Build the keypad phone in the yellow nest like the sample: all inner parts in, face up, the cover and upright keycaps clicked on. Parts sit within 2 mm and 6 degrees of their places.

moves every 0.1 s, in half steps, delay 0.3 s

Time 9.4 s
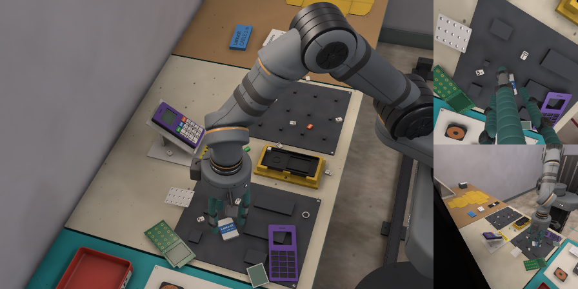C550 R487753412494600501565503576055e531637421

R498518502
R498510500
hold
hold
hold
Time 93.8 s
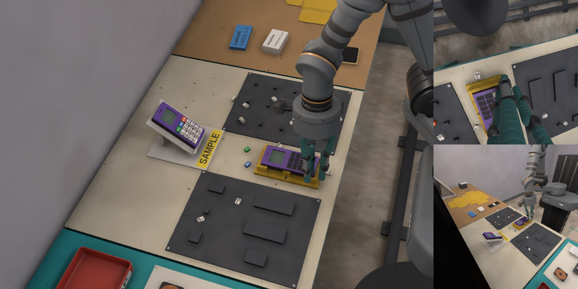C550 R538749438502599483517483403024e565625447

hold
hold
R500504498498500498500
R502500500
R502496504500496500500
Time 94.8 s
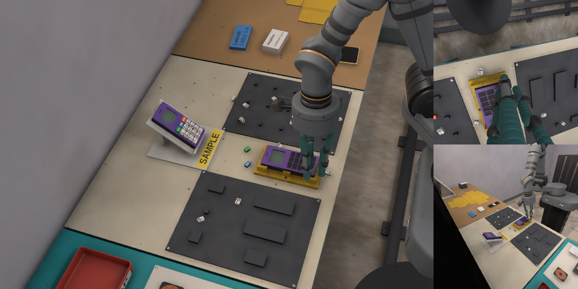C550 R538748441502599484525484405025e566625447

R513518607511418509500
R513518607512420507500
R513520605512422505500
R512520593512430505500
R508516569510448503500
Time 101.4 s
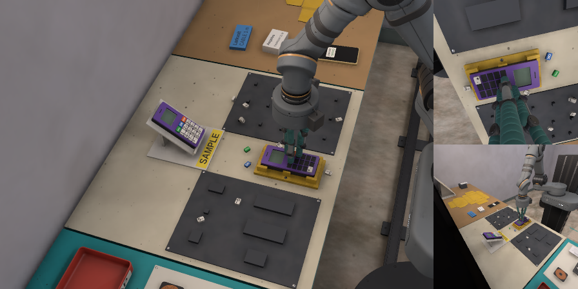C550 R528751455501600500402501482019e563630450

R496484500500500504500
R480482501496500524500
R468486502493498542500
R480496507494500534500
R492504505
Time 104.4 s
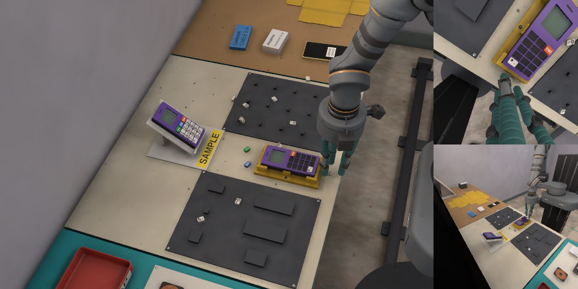C550 R551754446500600500414500550029e579629445

hold
hold
hold
hold
R500500500500498500500
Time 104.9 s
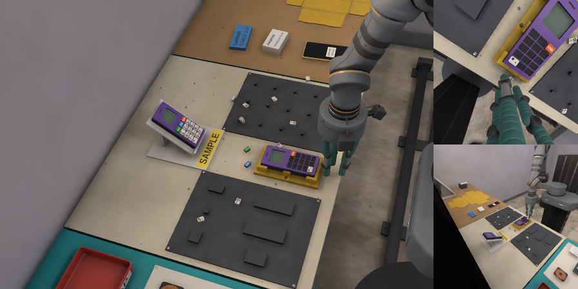C550 R551755446500600500414500551024e579629446

R500502500
R500506500
R500512500
R500518500
R500520500
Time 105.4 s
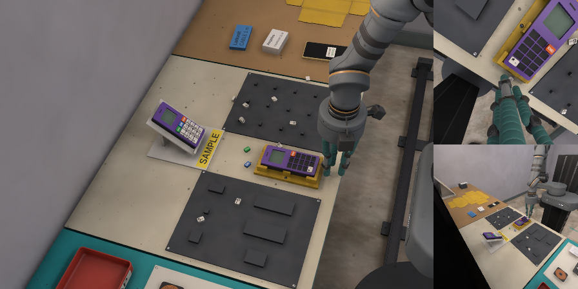C550 R551755446500600500413500550024e579629446

R500516500
R500510500
R498504502
hold
R498500502
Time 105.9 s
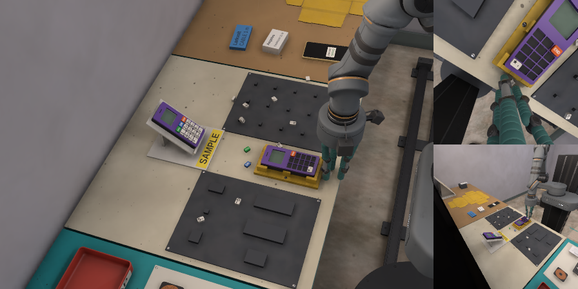C550 R551759446500600500413500550024e576631446

hold
R498500500500500500486
hold
hold
hold
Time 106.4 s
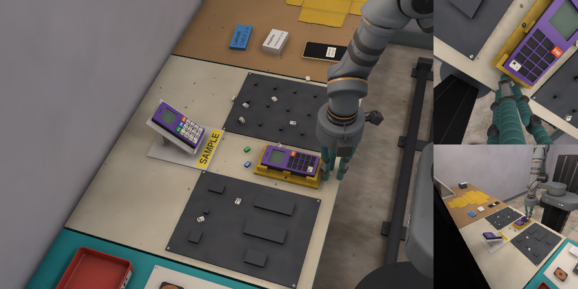C550 R551760446500600500413500550024e575632446

hold
hold
R502496500
R502488500500500500507
R500476500
R500464500
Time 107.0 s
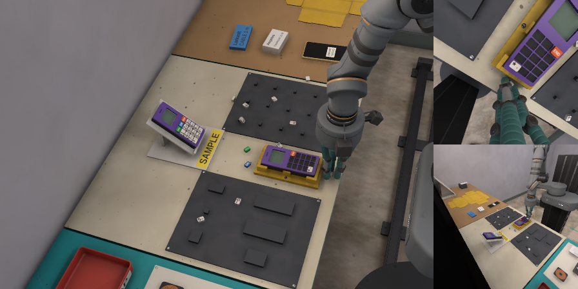C550 R551760446500600500413500550013e575632446

R496462506500502500500
R489468517500506500500
R480478531500512500500
R471490544500518500500
R465500552502522500500
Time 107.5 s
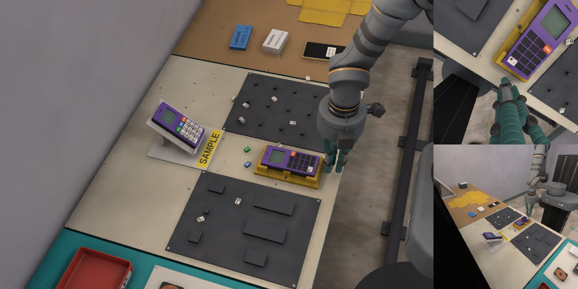C550 R551752446500600500414500550013e581628446

R462506556502524500500
R462510556502524500500
R464516556502524502500
R464522554502522502500
R465524552500522502500
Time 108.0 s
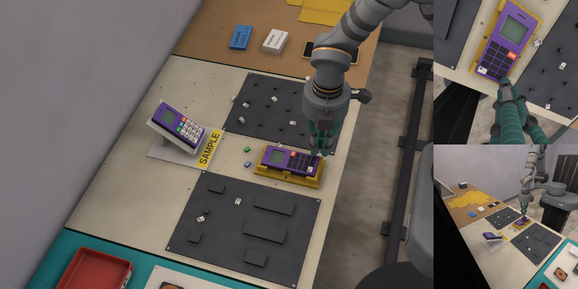C550 R543750458500600500423500564013e578629452

R467522548500520500500
R473522540502516500500
R484518527502512502500
R491512511502506502500
hold
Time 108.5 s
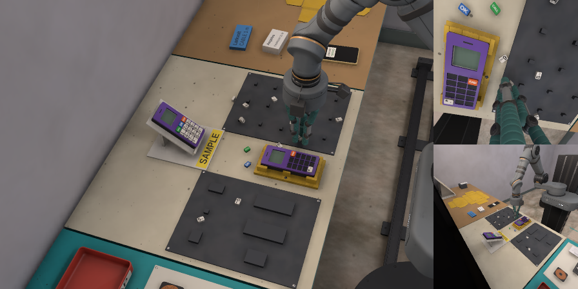C550 R533755472500600499438501579013e568636461

hold
R496510506500498502510
R496510506500498502506
hold
hold
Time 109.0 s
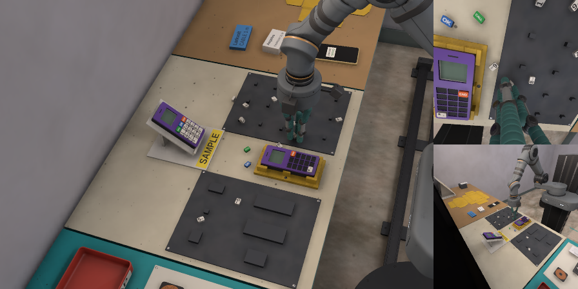C550 R532757475501600500443501582013e566638462

hold
hold
hold
hold
hold
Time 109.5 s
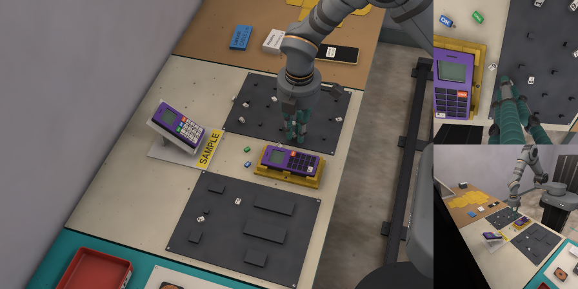C550 R532757475501600500443501582018e566638462

hold
R498496500
R498492502
R500482502
R500478500500498502504
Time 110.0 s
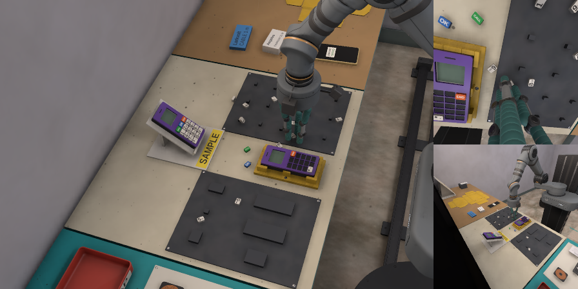C550 R531758476500600500443500582019e566638463

R498484500500486502500
R496494502498470504509
R490496503495450508500e513504509
R490496505495438510500e515504511
R492496505497444508500e511504509
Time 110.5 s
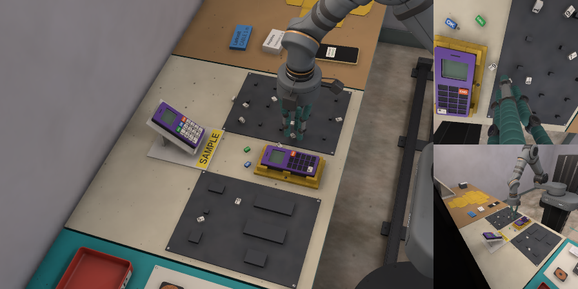C550 R531754476499600500439499579023e568636462

R492500503500460506500
R496500502500480504500
R500500500
hold
R500500500500500500500
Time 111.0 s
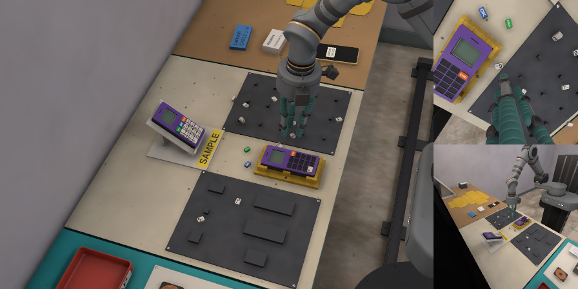C550 R528753477493600495411496545029e571637464

hold
R500502500500502500500
R500506498500510500500
R498512496500518500500
R498518496500522500500
R500520496500522500500
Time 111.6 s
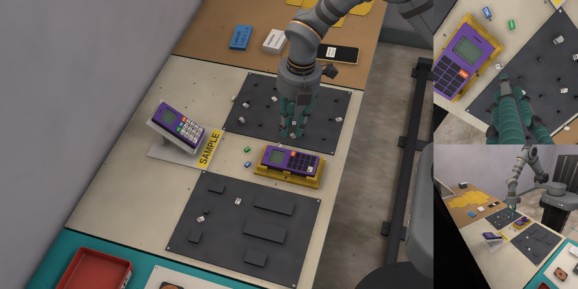C550 R528753477493600495410495542029e571637464

R500516498500514500500
R500508500
R500504500
R500502500500500500487
R500500500
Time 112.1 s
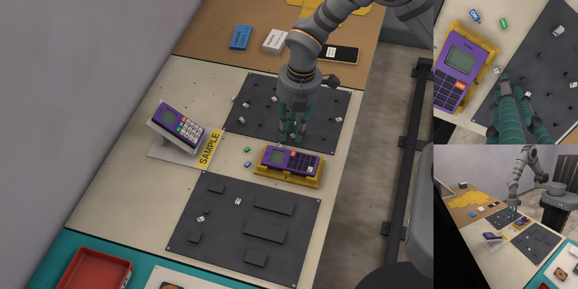C550 R528758476492600496418496557029e569639464

hold
hold
hold
hold
hold
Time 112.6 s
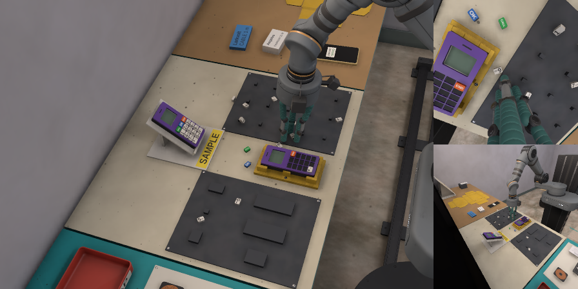C550 R528758476492600496418496557022e569639464

R500494498500502500500
R500486494500506500500
R501474480500520500500
R500464464500540500500
R502460446500558498500
R502464434498570498500
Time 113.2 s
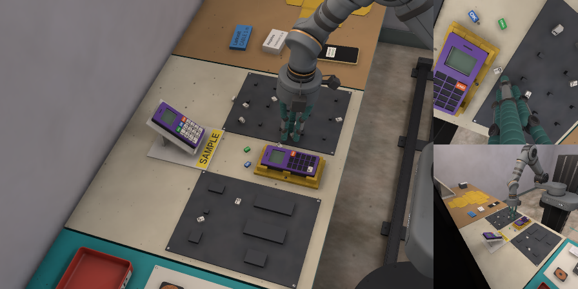C550 R528757476492600497419496559019e569638464

R502478436498572500500
R504492444498566500500
R503502460498546500500
R501506478498526500500
R501504492
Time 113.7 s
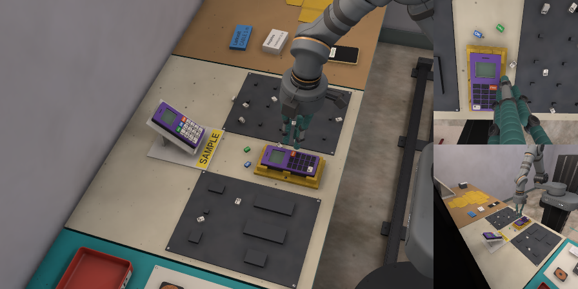C550 R529748463492600501454495589019e573630453

R500502498
hold
hold
R500502500500502500500
R500506500
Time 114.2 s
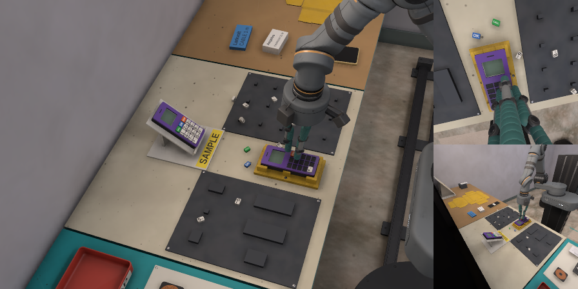C550 R529748456492600502482496598019e573630450

R500508500500502500500
R500510500
R502508500
hold
R500502500
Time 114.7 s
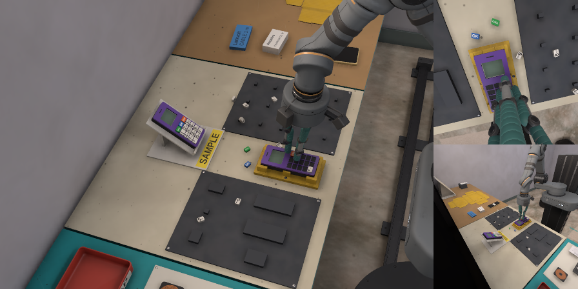C550 R529750456492600502483496598019e572630450

R500500500500502500510
R500500500500502500506
hold
hold
R500500500
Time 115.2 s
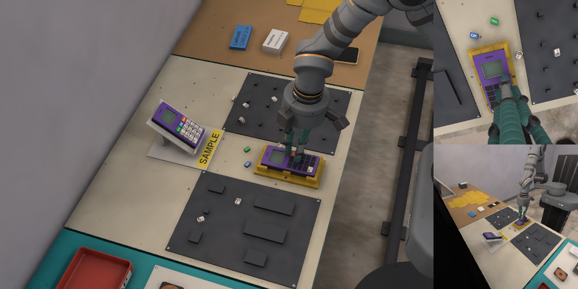C550 R529751456492600502484496599023e572631450

R500492500
R500484502504500498500
R503482518520500495500
R506488534535500492500e494502472
R502498528528500496500e493510478
R499506512512502499500
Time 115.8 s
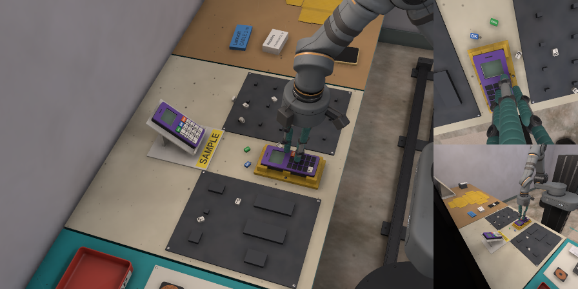C550 R529749456493600504484495599025e572630450

R500514504
R500518504
R500522506
R499526508
hold
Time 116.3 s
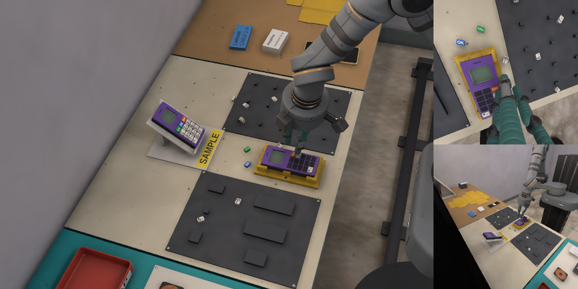C550 R530749461496598521484479596025e571631446

R497526510
hold
hold
R500510506
R500494504
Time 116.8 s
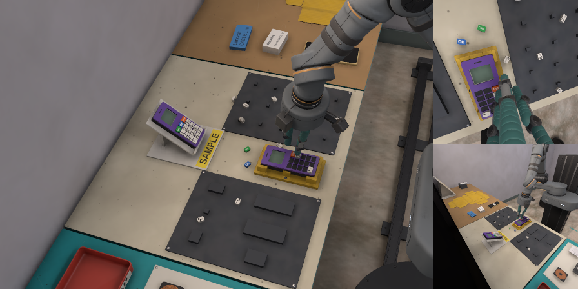C550 R530749461496598519484481597024e570631447

R500482502
R502474500504502500500
R506482504500512502500
R511498513498528506500
R525506524495554510500
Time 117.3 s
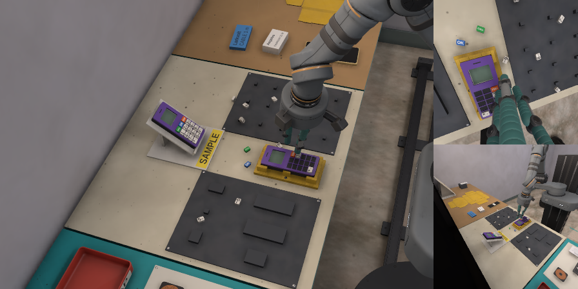C550 R530748461497598520484480597025e572631446

R534508528491572513497
R538510533489582515497
R540512535489586513500
R540512535491588511500
R540510535491588509500
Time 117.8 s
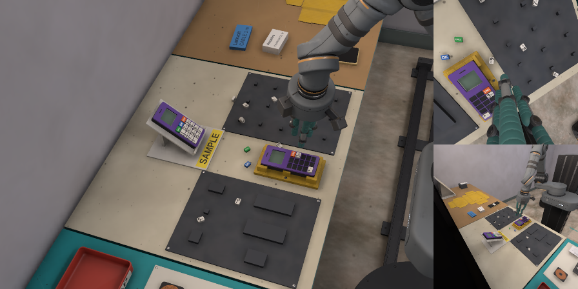C550 R535746465497598518521483596024e576630449

R542510537491588509500
R542510537491588509500e531508522
R540512535491588507500
R540510535492588505500
R538510537492588505500
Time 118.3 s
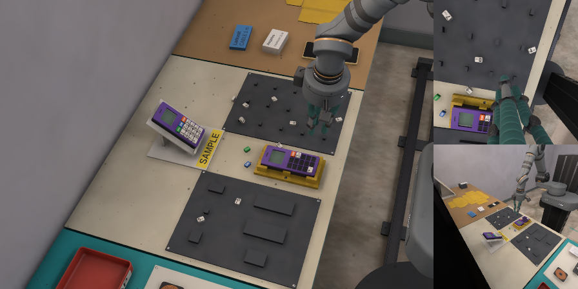C550 R546749475498599511586496551022e583630456

R540512535492588503500
R540510535492586503500e508498535
R536510532494582502500e508498531
R527508524496562500500
R521504515498540500500
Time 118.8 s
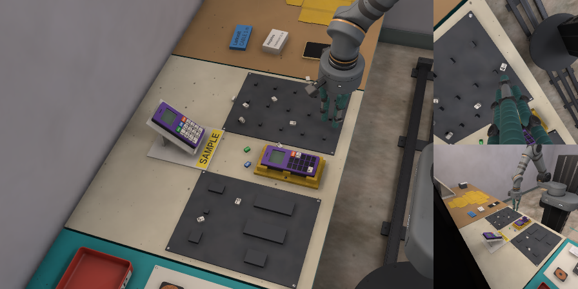C550 R556752484499600504596502471022e589633463

R510500507498520500500
R502502502
hold
hold
R500494500502494500500
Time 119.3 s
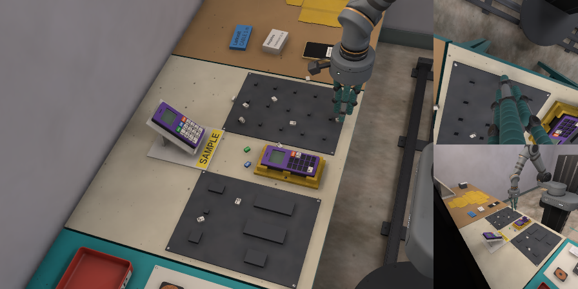C550 R563754490499600500570500428022e592633468

R498490500502482500500
R498492500500458500500
R496496502500432498504
R496500504500414498500
R494502504500406500507
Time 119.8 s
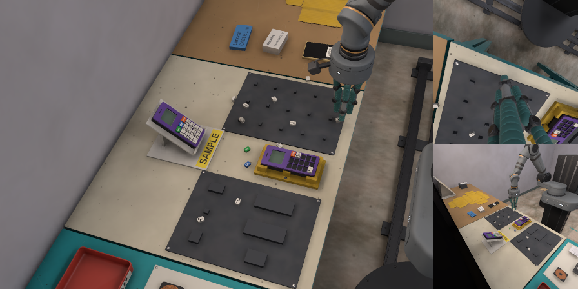C550 R563753490500600500574501432022e592632468

R496504502500404500500
R496504502500404500500
R496504504500404498500
R496504504502410498500
R496504502502428500500
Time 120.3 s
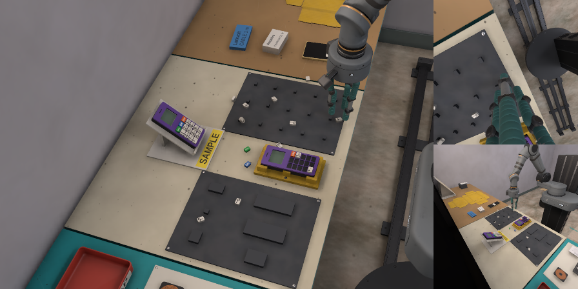C550 R562753490500600500600500502029e591632468

R498502500500452500500
R500500500500476500500
hold
R500500500
hold
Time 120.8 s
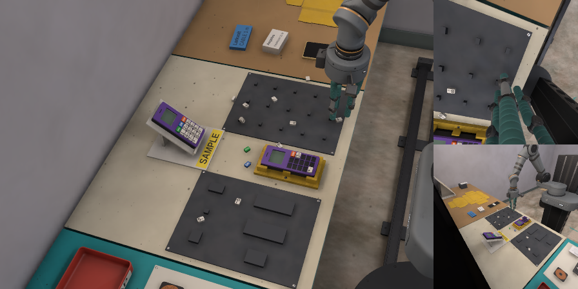C550 R561754491500600501574500567029e589633469

hold
R500496500498506500500e508504499
R500492500498518500497
R502492498500542500500
R502496498500566500496
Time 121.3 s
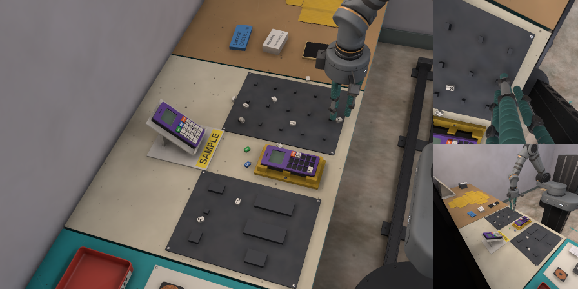C550 R561754491500600501572500570029e589633469

R504500498500584500500
R506502498500594502497
R506504498500596502500
R504504496500596500500
R504504496500596500500
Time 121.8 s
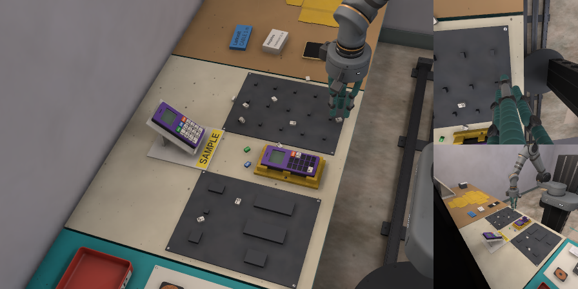C550 R561752491500600500598500522023e590632468

R504504498500592500500e504502498
R504504498500572500500
R504502498500548502500
R500502498500524502500
R500500500500508500500
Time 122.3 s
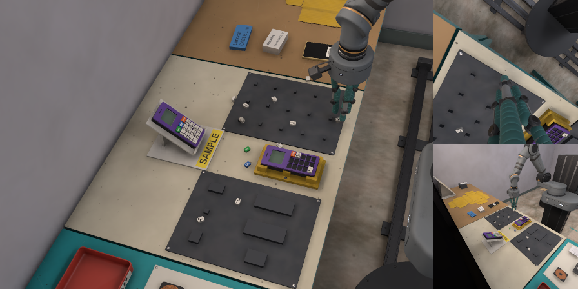C550 R563753490500600500580500440021e591632468

R500500500
hold
hold
R500496500500496500500
R500492500502488500503
R500490500506468500500
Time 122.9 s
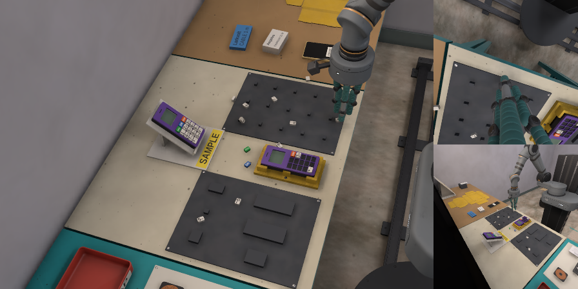C550 R563754490500600500570500428021e591632468

R498492498508448501503
R496496498512432499500
R496502498514424497500
R496502498516420495500
R496502498516420495504
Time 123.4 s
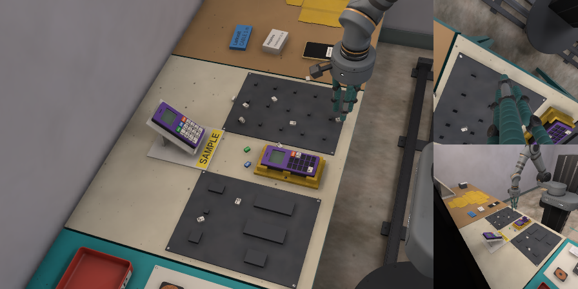C550 R563752490499600504584503446025e592631466

R496502496516420493500e505500480
R498502496517422489500
R498500498517424487500
R496500498517428487500
R496502498513446489500
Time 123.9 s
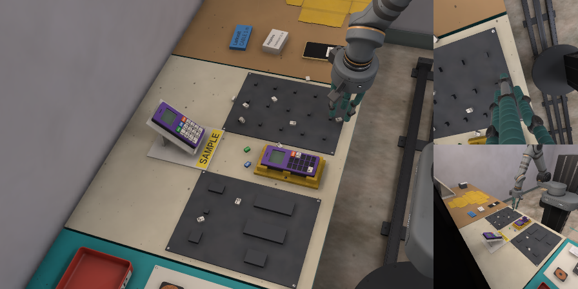C550 R562753489496598517599502517029e592630461

R498502498509466493500
R500500500504484496500
hold
R500500500500500500500
hold
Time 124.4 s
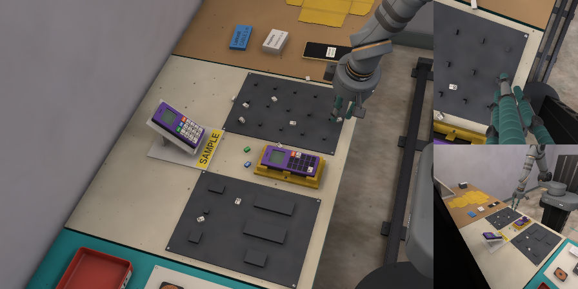C550 R561753489493596527574487566029e593630457

R500502500
R500506502
R500512504500500500497
R500518506
R502520506
R502514506
